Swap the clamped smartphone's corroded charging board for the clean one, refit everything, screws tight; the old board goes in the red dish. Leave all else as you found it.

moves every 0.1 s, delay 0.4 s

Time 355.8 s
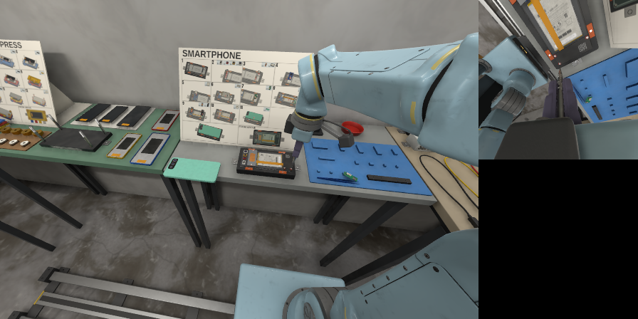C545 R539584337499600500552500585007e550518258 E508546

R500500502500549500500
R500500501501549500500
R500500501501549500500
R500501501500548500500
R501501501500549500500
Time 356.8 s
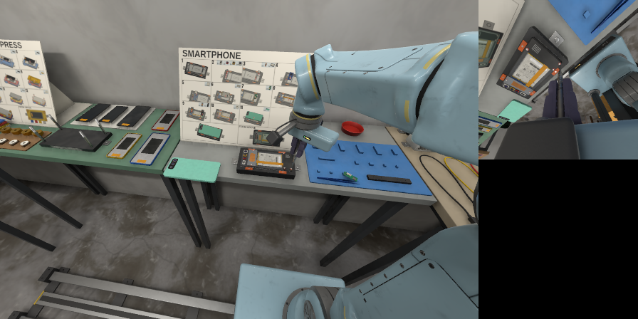C545 R538584338501600501567500426007e549518259 E508546

R502500500500549500500
R502500499501549500500
R501500499501548500500
R501500499500548500500
R501500500500549500500
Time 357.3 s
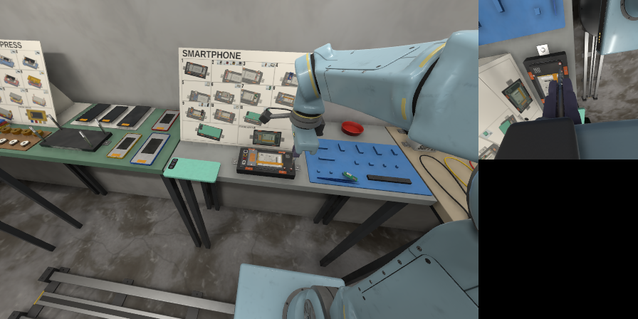C545 R539584339501600499471500404007e549518260 E508546

R501501499501540500500
R500502499501515500500
R500504500500495500500
R500504500500485500500
R500504500500478500500
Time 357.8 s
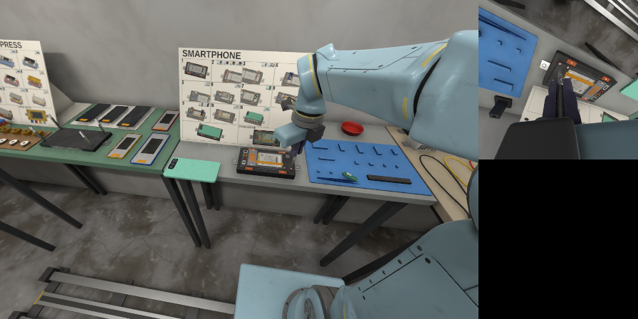C545 R540584338500600499410500456007e549518260 E508546

R499505501499465500500
R499505501499455500500
R499505501499451500500
R499505501499450500500
R499505501499451500500
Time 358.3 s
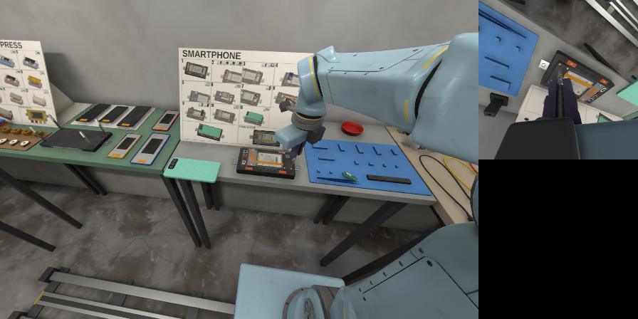C545 R540585338500600500426500433007e549518259 E508546

R499505500500451500500
R499505500500450500500
R498505499500450499500
R498505500499451499500
R499505499499450500500
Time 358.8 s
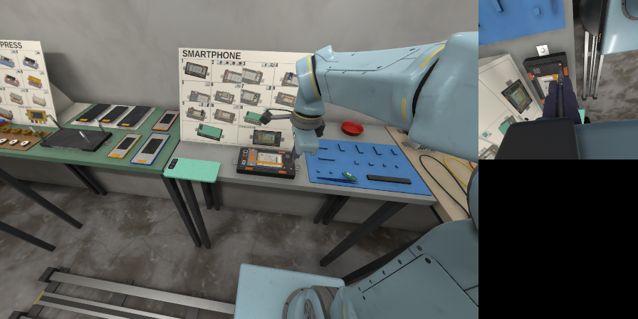C545 R539585339500600500509500400007e549518260 E508546

R499505499499450500500
R499505499500450500500
R500505498500450500500
R500505498500450501500
R500505499499451500500
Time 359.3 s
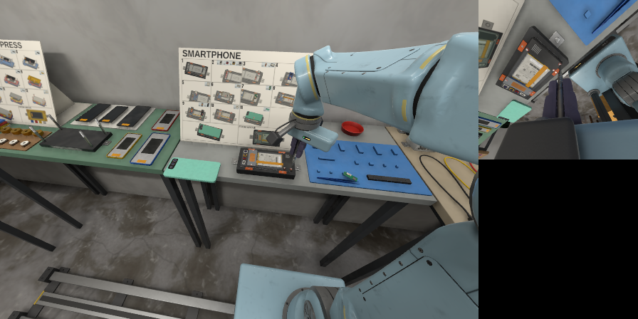C545 R538585338500600500580500440007e549518259 E508546

R500505499499451500500
R501505499500450500500
R501505499500450500500
R501505500499451500500
R502505500499451501500
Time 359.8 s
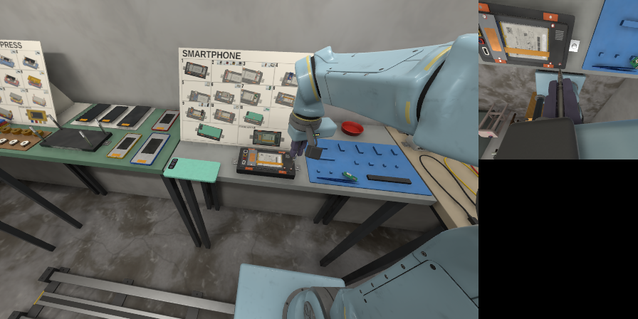C545 R538585337500600500593500536007e549518258 E508546

R502505499500451501500
R501504500500451500500
R501502500500452500500
R501501501499458501500
R500500503500475501500
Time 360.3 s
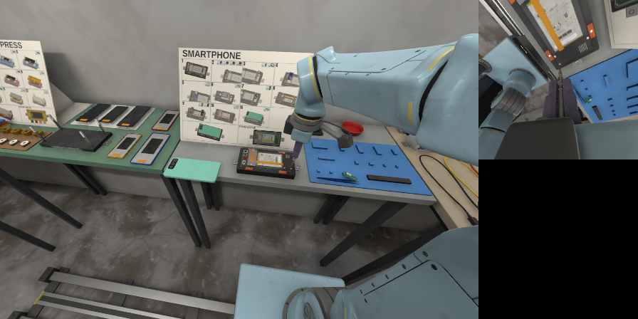C545 R539585337499600500536500593007e550518258 E508546

R498500505
hold
hold
hold
R501498498500521500500
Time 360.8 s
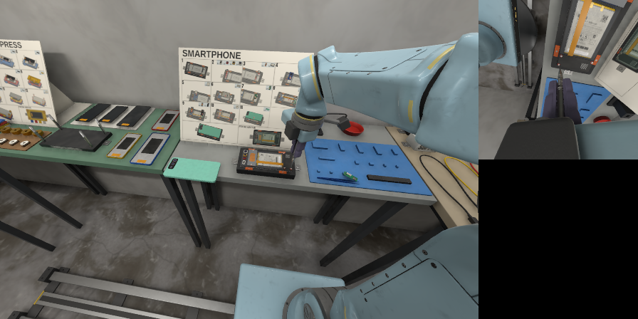C545 R539585338499600500470500595007e550518259 E508546

R501496496500541500500
R500497496500548499500
R499500498500548499500
R499500500500548500500
R499500501500549500500
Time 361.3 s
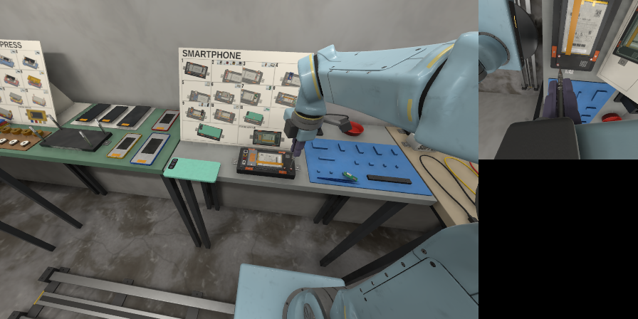C545 R539584337499600500501500600007e550518258 E508546

R499500501500548500500
R498500501500549499500
R498500501500548499500
R500500502500548500500
R500500501501549500500
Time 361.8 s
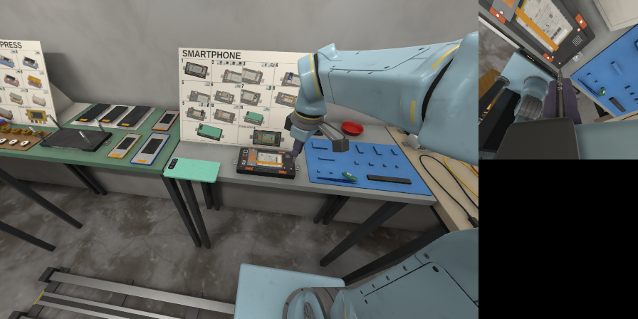C545 R539584337499600500574500567007e550518258 E508546

R500501502500549500500
R500500502500548500500
R501500502500548500500
R501500501500548500500
R501501501500548500500
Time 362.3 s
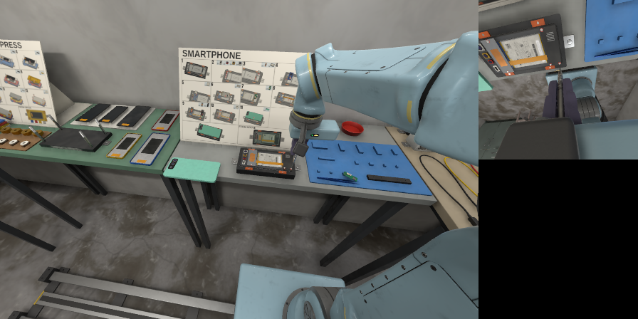C545 R538584338500600501598500481007e549518258 E508546

R501501501500548500500
R501502500500537500500
R500504500500513500500
R500504500500494500500
R500504500500485500500
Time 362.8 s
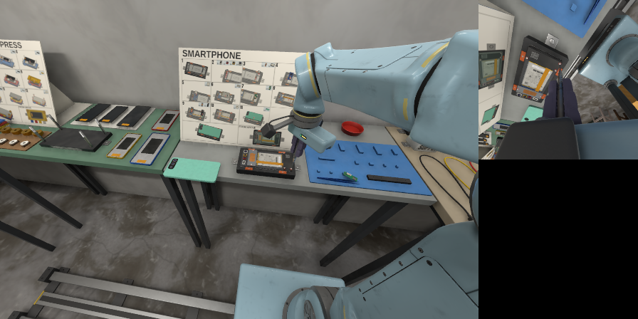C545 R539584339501600500536500407007e549518259 E508546

R499504500500476500500
R499505499500463500500
R499505499500453500500
R499505499500451500500
R499505499499450500500
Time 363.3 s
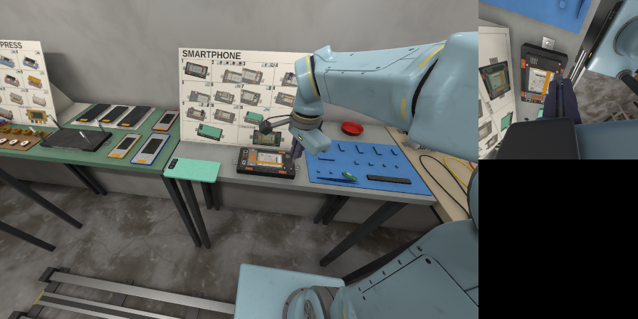C545 R539585339501600500538500408007e549518260 E508546

R499505499499450500500
R500505498500451500500
R501505499500451501500
R501505499499452501500
R500505499499452500500
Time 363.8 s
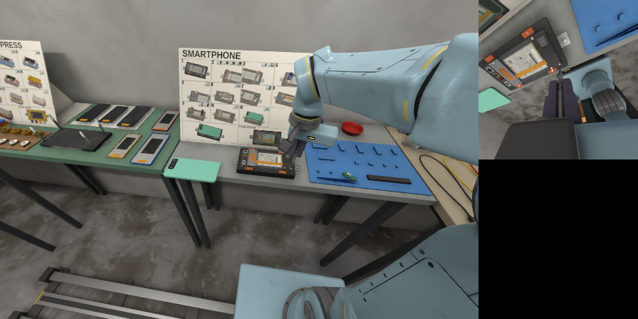C545 R538585338501600500598500478007e549518259 E508546

R500504499500453500500
R501503499500452500500
R502501499500454501500
R501501502500472500500
R502500504500490500500
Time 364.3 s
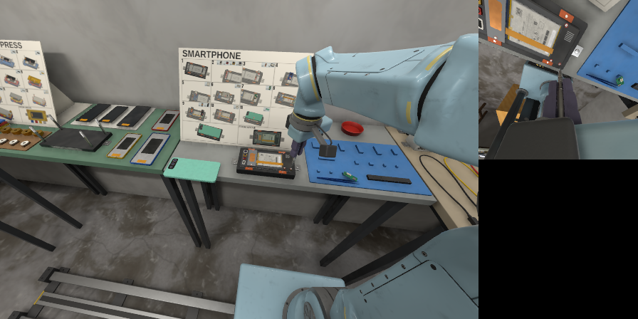C545 R538585337500600500578500563007e549518258 E508546

hold
hold
hold
R501490501500501500500
R503480502500505500500
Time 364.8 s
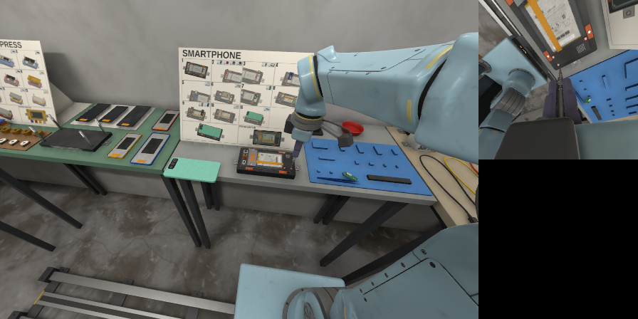C545 R539585338499600500544500590007e550518259 E508546

R509481503500515500500
R515486506500525500500
R519489508500530500500
R520490509500533500500
R522490512500533499500
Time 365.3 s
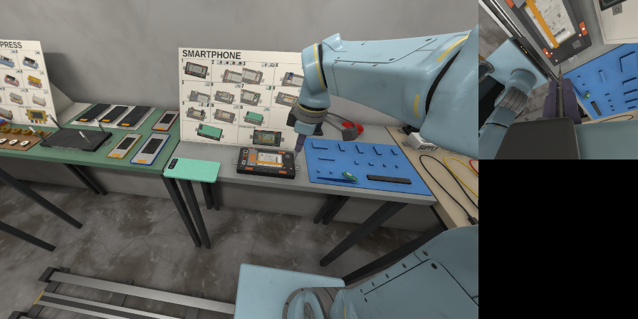C545 R541579339499600501554500584007e550518258 E508546

R525491517500533499500
R528493523500533500500
R532494529500532500500
R533496539500530500500
R531498549500525500500
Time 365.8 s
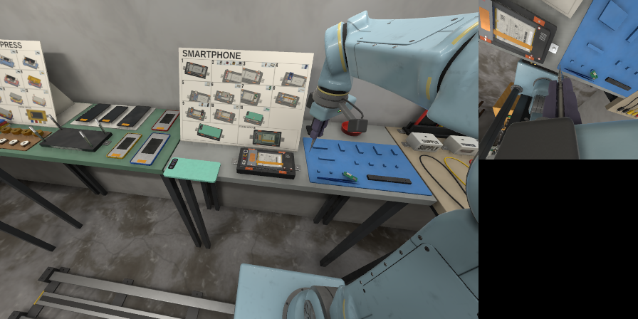C545 R551573344500600501590500544007e551518261 E508546

R525502556500517500500
R518504557501509500500
R512505558501503500500
R508506553
R505508540
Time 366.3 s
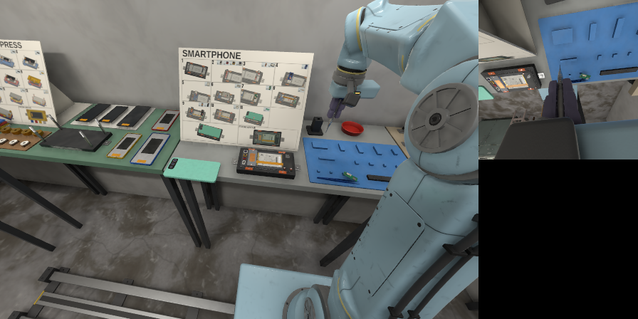C545 R568570365500600500600500491007e555521281 E508546

R503508525
R501504512
R500502504500500500500
hold
hold
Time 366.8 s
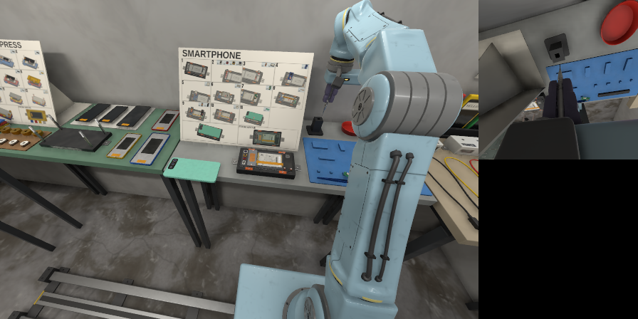C545 R574574391500600500599500486007e560535310 E508546

R498508500
R497517500
R498526500
R499530500
R500527500
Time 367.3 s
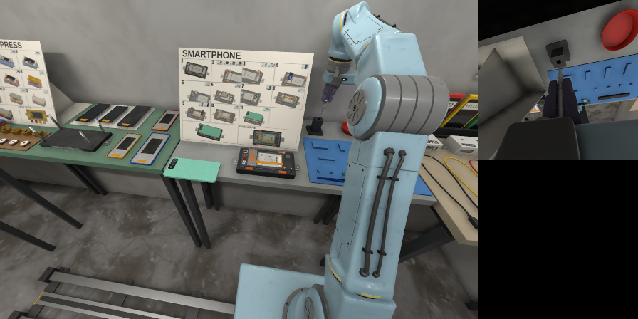C545 R574576393500600501599500486007e560537313 E508546

R500520500500500500528
R499510499
hold
hold
hold
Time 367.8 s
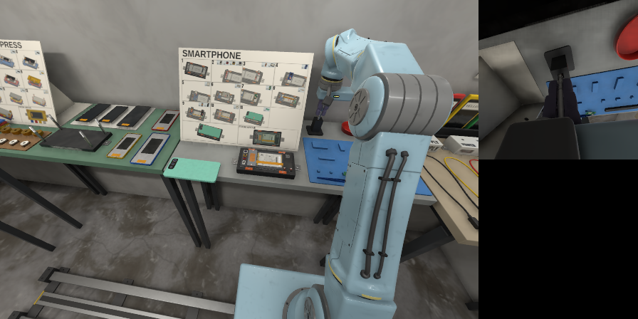C545 R573590393500600501599500486009e560537313 E508546

hold
hold
R498500501
R495500501
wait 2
R500500500
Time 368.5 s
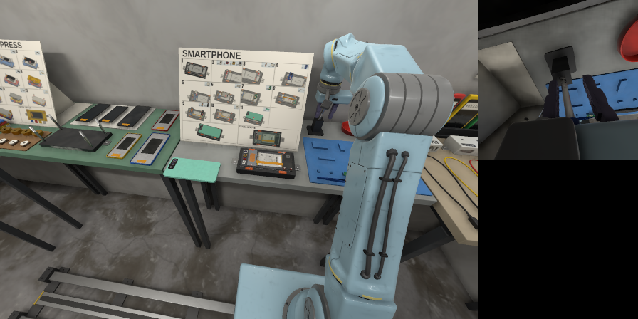C545 R573590393500600501599500486035e560536312 E508546

hold
R500498500
R500491500
R500481500
R500468500
R500460497
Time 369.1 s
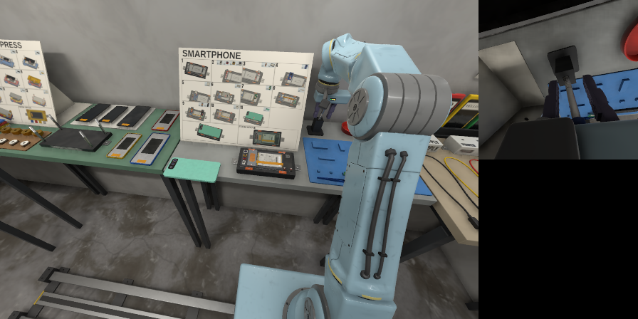C545 R572590393500600501599500486035e559536313 E508546

R498465483
R496476466499500500500
R495488452
R493498445
R488506444
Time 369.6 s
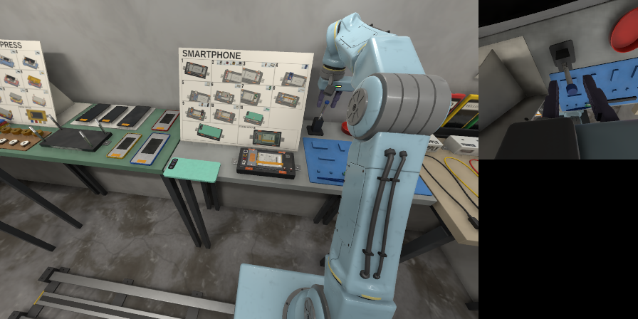C545 R572577393500600501599500486035e559536312 E508546

R482513448
R475520456
R467527463500499500497
R461531473
R458531480
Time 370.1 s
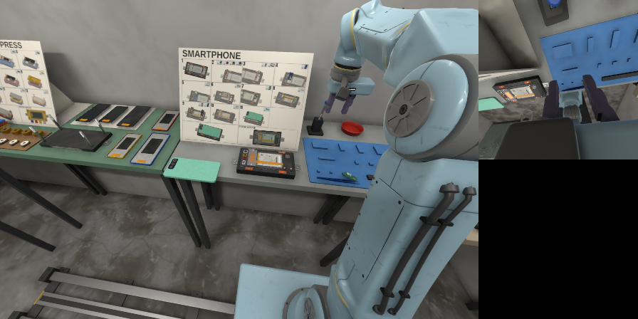C545 R567573365500600500599500486035e554521282 E508546

R457529487
R459524492
R467517497
R477510499
R488505500
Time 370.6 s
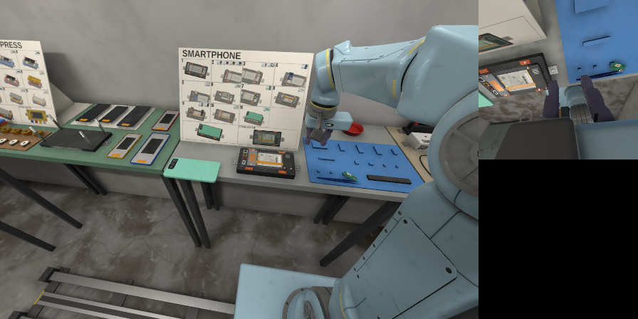C545 R547589349500600500599500486032e550519269 E508546

hold
hold
hold
R501505500
R501509500
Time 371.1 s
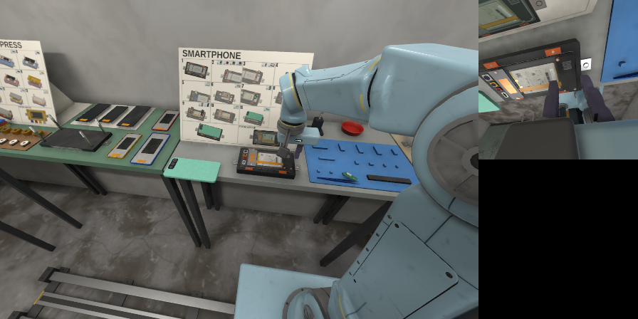C545 R534596347500600500599500486032e549519271 E508546

R501511500
R501510499
R501506500
R501502500
R501501500500500500492
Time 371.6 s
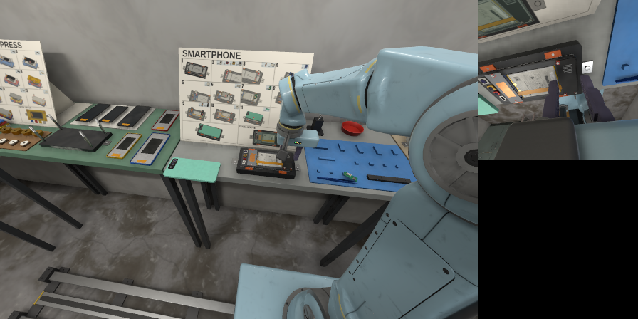C545 R534598347500600500599500486032e549519272 E508546

hold
hold
hold
R500501500500500500497
hold
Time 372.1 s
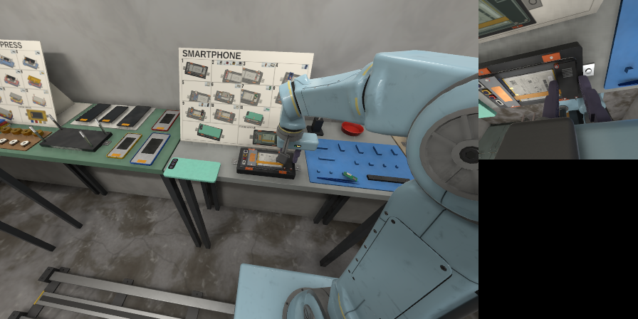C545 R535600347500600500599500486026e549519273 E508546

hold
hold
R500499500
R500496500
hold
